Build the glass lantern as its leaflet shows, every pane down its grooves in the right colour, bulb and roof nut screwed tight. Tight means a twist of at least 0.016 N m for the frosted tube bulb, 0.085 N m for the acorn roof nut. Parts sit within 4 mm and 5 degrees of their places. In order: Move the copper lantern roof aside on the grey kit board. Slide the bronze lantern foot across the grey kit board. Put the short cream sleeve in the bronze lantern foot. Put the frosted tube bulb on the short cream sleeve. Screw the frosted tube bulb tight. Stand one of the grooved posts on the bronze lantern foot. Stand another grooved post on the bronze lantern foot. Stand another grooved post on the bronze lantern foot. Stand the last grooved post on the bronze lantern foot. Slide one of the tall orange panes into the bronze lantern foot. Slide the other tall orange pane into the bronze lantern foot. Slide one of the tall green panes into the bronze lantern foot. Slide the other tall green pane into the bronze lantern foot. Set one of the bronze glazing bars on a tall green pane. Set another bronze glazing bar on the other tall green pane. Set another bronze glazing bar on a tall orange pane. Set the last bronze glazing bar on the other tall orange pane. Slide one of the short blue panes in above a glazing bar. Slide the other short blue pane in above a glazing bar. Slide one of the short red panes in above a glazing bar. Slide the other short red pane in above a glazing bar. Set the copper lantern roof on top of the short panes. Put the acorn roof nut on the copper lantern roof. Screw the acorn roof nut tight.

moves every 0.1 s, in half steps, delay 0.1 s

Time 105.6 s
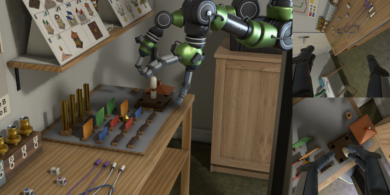C522 R495654704491595530573485567031t500475645i512524647m488523646e599588709 L510614542437571468563571532126t500575645i512426647m488426647e604588599

B510560504
B510561504
B510562505
B510560505
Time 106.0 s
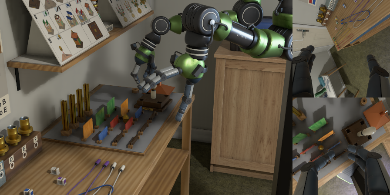C522 R492654676491595530572485568031t500475645i512524647m488523646e596588683 L508613514437571468563571532126t500575645i512426647m488426647e602588573

B510556504
B509551503
B507545503
B505536503
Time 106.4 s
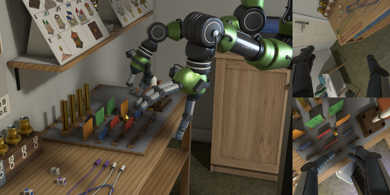C522 R488654650491595530571485569031t500475645i512524647m488523646e592588657 L507614488438571467563570533126t500575645i512426647m488426647e600588548

B504527502
B503517501
hold
hold
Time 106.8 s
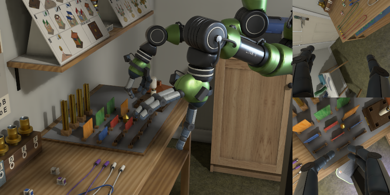C522 R488654639491595530571485569031t500475645i512524647m488523646e591588644 L507614477438571467562570534126t500575645i512426647m488426647e599588535

hold
hold
hold
hold
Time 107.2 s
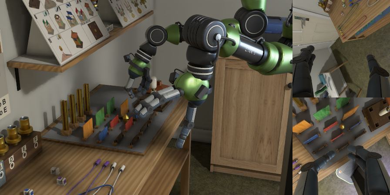C522 R488654640491595530571485569031t500475645i512524647m488523646e591588644 L506613478438571467562571533126t500575645i512426647m488426647e599588535

hold
hold
hold
hold
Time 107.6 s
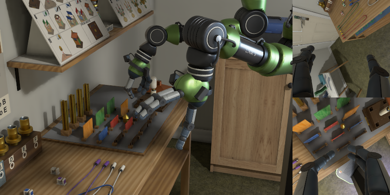C522 R487654639491595530571485569031t500475645i512524647m488523646e591588644 L506614477438571467562570534126t500575645i512426647m488426647e599588535

R503504501 L503502503
R503516501e500516500 L503516501e500516500
R502534499e498534501 L502534499e500534500
R500550500e497548499 L502552499e500548500
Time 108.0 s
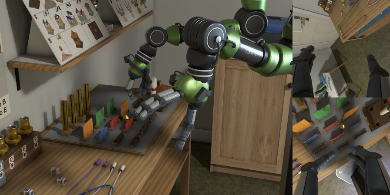C522 R488656639491595530571485569031t500475645i512524647m488523646e591588644 L506615478438571467562571534126t500575645i512426647m488426647e599588535

R500560500e497552499 L502560499e501552502
R501558502e498552501 L501558502e501552502
R503556501e500552500 L503554501e500552500
R503550501e500552500 L503550501e500552500
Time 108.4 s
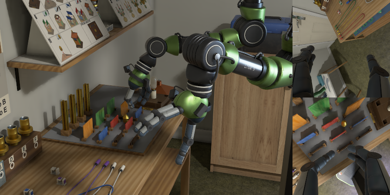C522 R487665639490595530571485569031t500475645i512524647m488523646e590597644 L506625478438571467562571534126t500575645i512426647m488426647e599597535

R503538501e502552499 L503538501e497552497
R503522501e500536500 L503522501e497536497
hold
hold
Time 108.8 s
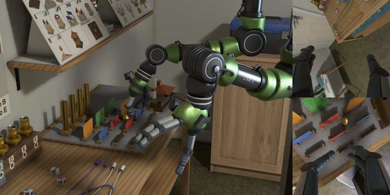C522 R488671639491595530571485569031t500475645i512524647m488523646e591605644 L506631478438571467562571534126t500575645i512426647m488426647e599605535

hold
R490494513502494506500
R474490526507488512500
R454482546511480521500
R437480562515474529500
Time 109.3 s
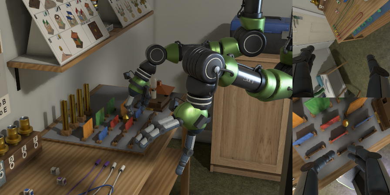C522 R486671641487594531569486571031t500475645i512524647m488523646e591605644 L507631478438571467562571534126t500575645i512426647m488426647e599605535

R424474576518470536500
R415472587519466540500
R411470593519464544500
R409472596515464546500
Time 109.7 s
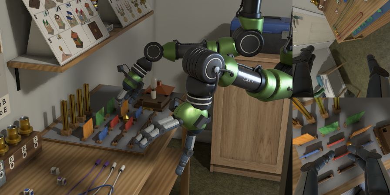C522 R473667653465587535558491581031t500475645i512524647m488523646e589605644 L506631478438571467562571534126t500575645i512426647m488426647e599605535

R406472595514464546500
R408472594511466545500
R413476586509470542500
R421482575507476536500
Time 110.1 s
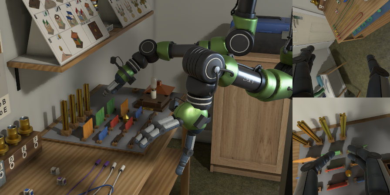C522 R457662669438572531542497591031t500475645i512524647m488523646e581605646 L507631478438571467562571534126t500575645i512426647m488426647e599605535

R437490556505484526500
R453496538503490518500
R472498521
hold
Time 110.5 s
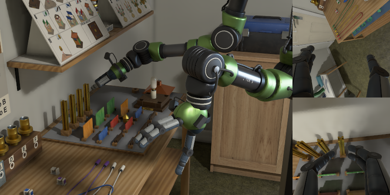C522 R445660679423559526532500595031t500475645i512524647m488523646e571603652 L506631478438571467562571534126t500575645i512426647m488426647e599605535

hold
hold
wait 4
R501498497
hold
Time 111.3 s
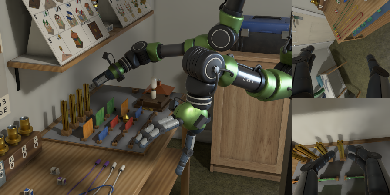C522 R443660680422557525531500595031t500475645i512524647m488523646e569603653 L506631478438571467562571534126t500575645i512426647m488426647e599605535

hold
hold
R485508506
R470516511t500504500i500496500m500496500
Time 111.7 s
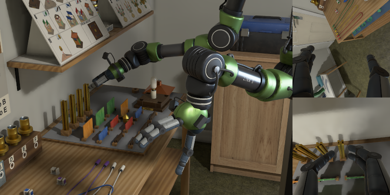C522 R443660680422557525531500595031t500475645i512524647m488523646e569603652 L506631478438571467562571534126t500575645i512426647m488426647e599605535

R458520514i500495500m500495500
R460520513t500504500
R474512509t500504500i500495500m500495500
R487504506t500504500i500495500m500495500
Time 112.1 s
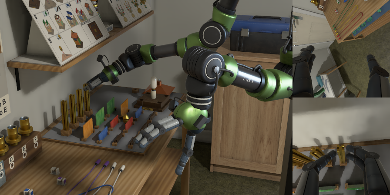C522 R436664682422557525531500595023t500479645i512520647m488519646e561600655 L506631478438571467562571534126t500575645i512426647m488426647e599605535

R498500501t500504500i500495500m500495500
Rt500504500i500495500m500495500
Rt500499500i500495500m500499500
Rt500501500i500499500
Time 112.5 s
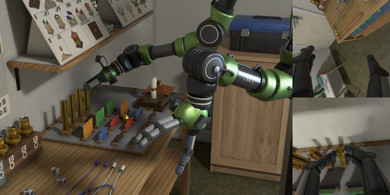C522 R435664683422557525531500595015t500482646i512515647m488515647e559599656 L507631478438571467562571534126t500575645i512426647m488426647e599605535

Rt500504499i500498499m500497499
Rt500509497i500497498m500494498
Rt500510496i500494497m500493497
hold
Rt500508497i500493498m500492497
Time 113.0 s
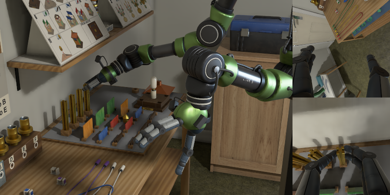C522 R435664682422557525531500595014t500484645i512514646m488515647e559599656 L506631478438571467562571534126t500575645i512426647m488426647e599605535

hold
R502488499
R502470499
R505456502
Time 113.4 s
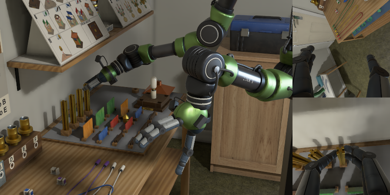C522 R435664682422558525531500595013t500484645i512514647m488515647e559600656 L506631478438571467562571534126t500575645i512426647m488426647e599605535

R514454507501500502500
R533462521504500505500
R555476537506502508500
R582486554506502508500
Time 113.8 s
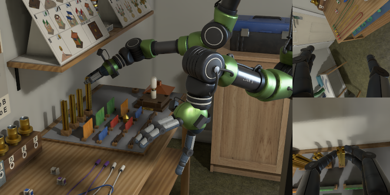C522 R438657684421556526531499595013t500484645i512514647m488515646e563601655 L506631478438571467562571534126t500575645i512426647m488426647e599605535

R604488569507504506500
R618486577505504502500
R624484581504504500500
R627484582504504498500
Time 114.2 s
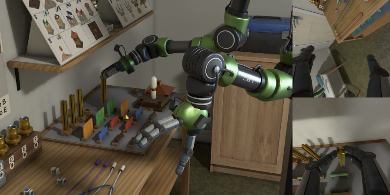C522 R455655696420553529533497594013t500484645i512514647m488514646e575604653 L507631478438571467562571534126t500575645i512426647m488426647e599605535

R629484582500506496500
R631484581
R631484581498506494500
R625486577498504494500
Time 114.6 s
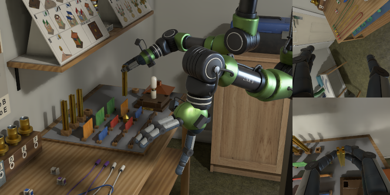C522 R477652710422554531535496594013t500484645i512514647m488514646e585605649 L506631478438571467562571534126t500575645i512426647m488426647e599605535

R616492572496504495500
R597502558
R573514543
R545516529499502498500
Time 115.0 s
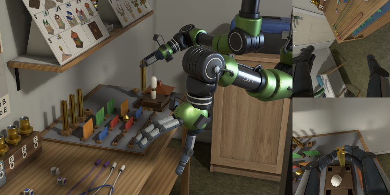C522 R495651721424557531536498593013t500484645i512514647m488514646e588605647 L507631478438571467562571534126t500575645i512426647m488426647e599605535

hold
R509504507
hold
hold
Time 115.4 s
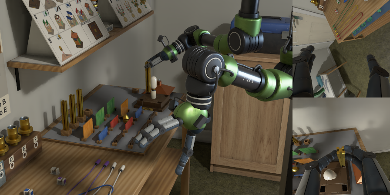C522 R499653724424557531537498593013t500484645i512514647m488514646e588605647 L506631478438571467562571534126t500575645i512426647m488426647e599605535

R504498498
R504498498500502500500
R502502499500504500500
R502504499501506502500t500507498i500492497
R502508499
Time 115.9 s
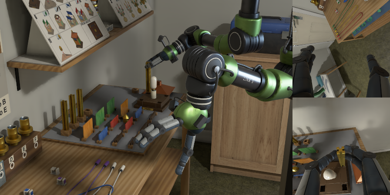C522 R499654724425557532538498593013t500484645i512514647m488514646e588605647 L506631478438571467562571534126t500575645i512426647m488426647e599605535

R502510499
R503512501
R503514501
R503518501
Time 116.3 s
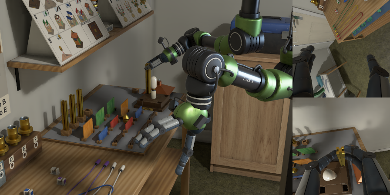C522 R499656724425557534540498592013t500484645i512514646m488514646e588605647 L506631478438571467562571534126t500575645i512426647m488426647e599605535

R502522499
R502522499
R502520499
hold
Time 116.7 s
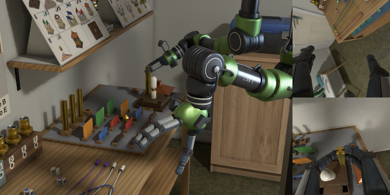C522 R499659724425557534540498592013t500484645i512514646m488514646e588605647 L506631478438571467562571534126t500575645i512426647m488426647e599605535

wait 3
R502500499t500506498i500495498m500495498
R502502499t500502499i500498499m500498499
Rt500499500i500501500m500501500
Rt500498500i500502500m500502500
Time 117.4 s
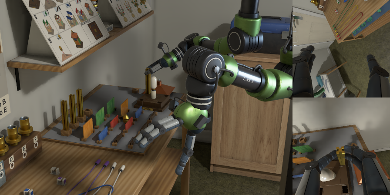C522 R499661724425557534540497592014t500483645i512514647m488515646e588605648 L506631478438571467562571534126t500575645i512426647m488426647e599605535

Rt500497500i500503500m500503500
Rt500496500i500504500m500504500
Rt500495500i500506500m500506500
hold
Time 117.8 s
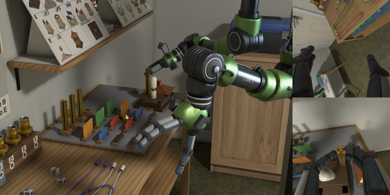C522 R499661724425557534540498592021t500480645i512518647m488518647e588605648 L506631478438571467562571534126t500575645i512426647m488426647e599605535

Ri500504500
R510486498
R519472494t500499500i500502500m500502500
R526460484500502500500t500499500
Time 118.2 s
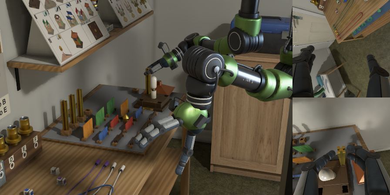C522 R500660724425557534540497592028t500477645i512522647m488522647e588605648 L506631478438571467562571534126t500575645i512426647m488426647e599605535

R522456475
R504460455500504500500
R480468434499506498500
R448482416
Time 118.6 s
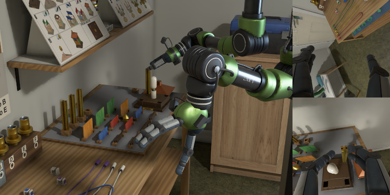C522 R502654718426557535541497591030t500476645i512523647m488523647e591605642 L507631478438571467562571534126t500575645i512426647m488426647e599605535

R423494407500500500500
R403504402500496500500
R394508402498494501500
R388512402498492501500
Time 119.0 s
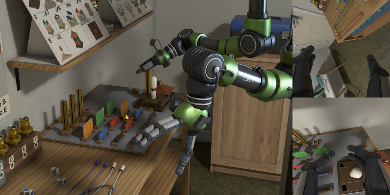C522 R489653703427558536542497591031t500476645i512523647m488523647e596605637 L506631478438571467562571534126t500575645i512426647m488426647e599605535

R386512403497490503500
R386514401497490503500
R386512401499490503500
R386512403499490503500
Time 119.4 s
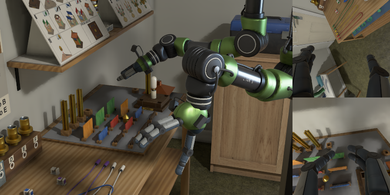C522 R469655687425558532538498593031t500476645i512523647m488523647e592605643 L506631478438571467562571534126t500575645i512426647m488426647e599605535

R386514403498490501500
R389514410498490501500
R393514420498492501500
R409514441498494501500
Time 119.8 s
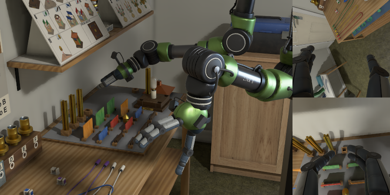C522 R450658671423557528533499594031t500476645i512523647m488523647e581605647 L506631478438571467562571534126t500575645i512426647m488426647e599605535

R430514463498496501500
R455510482
hold
hold
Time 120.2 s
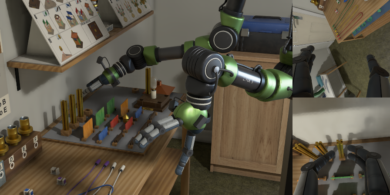C522 R438660665422557526531499595031t500476645i512523647m488523647e569603649 L506631478438571467562571534126t500575645i512426647m488426647e599605535

hold
hold
hold
R485508505
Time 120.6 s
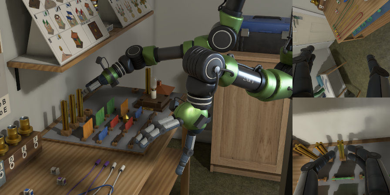C522 R438660665422557525531500595031t500476645i512523647m488523647e568603649 L507631478438571467562571534126t500575645i512426647m488426647e599605535

R470516511500498500500t500504500i500496500m500496500
R458520514t500505500i500495500m500495500
R460520513i500495500m500495500
R472512510t500505500i500495500m500495500
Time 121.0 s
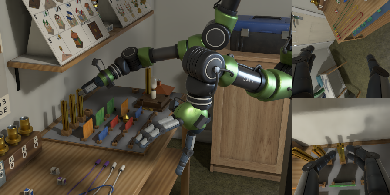C522 R433663666422557525530500595024t500479645i512520647m488520647e562601651 L506631478438571467562571534126t500575645i512426647m488426647e599605535

Rt500505500i500495500m500495500
Rt500505500i500495500m500495500
Rt500505500i500495500m500495500
Rt500501500i500499500m500499500
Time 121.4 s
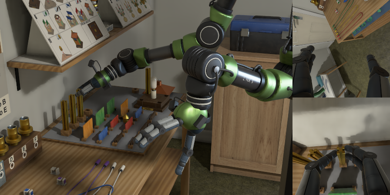C522 R430664667422558525530500595015t500483646i512516647m488516647e557599652 L506631478438571467562571534126t500575645i512426647m488426647e599605535

Rt500504498i500497498m500497498
Rt500507496i500494497m500494497
Rt500509496i500493497m500493497
R502498499
hold
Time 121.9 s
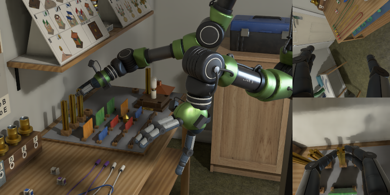C522 R430664667422558525530500595013t500484645i512515646m488515646e557599652 L506631478438571467562571534126t500575645i512426647m488426647e599605535

hold
R502480499
R503462501
R509452505500500504500
R522454510501500508500
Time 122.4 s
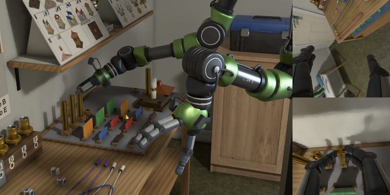C522 R430661667422557525530500595013t500485645i512515646m488515646e558600652 L506631478438571467562571534126t500575645i512426647m488426647e599605535

R544464522505502515500
R568472536507504521500
R593470554507504521500
R607460567505506517500
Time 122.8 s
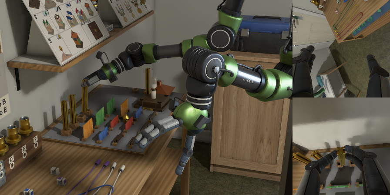C522 R438655671418550527531500595013t500485645i512515646m488515646e567603651 L506631478438571467562571534126t500575645i512426647m488426647e599605535

R617454574505506511500
R619452575
R620464572502504499500
R620480572501506493500
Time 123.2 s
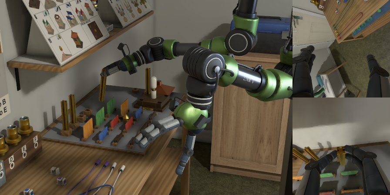C522 R457648684416544530533500594013t500485645i512515646m488515646e584605647 L507631478438571467562571534126t500575645i512426647m488426647e599605535

R622498571499506487500
R623510573497506484500
R617518569497506482500
R608526562497506484500
